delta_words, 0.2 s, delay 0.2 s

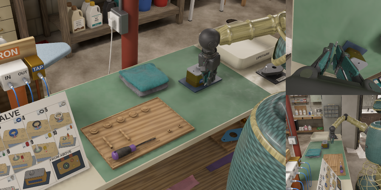R 323 933 1374, 15 97 18, -73 -2 69, 9. Base. Camera 1043, 2 60 80, 100 -3 0

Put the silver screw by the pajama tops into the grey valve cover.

R left 20 up 37 away 28 tipaway 13 ccw 12 tipright 10 close 4 B500500500
